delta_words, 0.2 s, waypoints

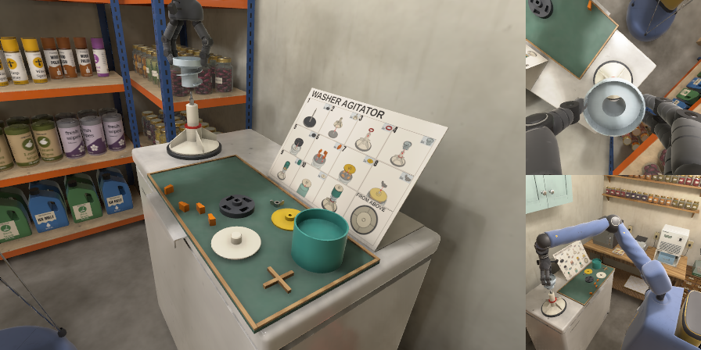R -235 132 1065, -1 100 0, -93 -1 37, 89, tips 0 -56 177, 15 55 178, -15 57 178. Base. Camera 453, 2 46 89, 100 -4 0

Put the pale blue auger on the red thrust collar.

R right 2 down 8 tipaway 0 close 15t500540491i500468495m500464494 B500500500
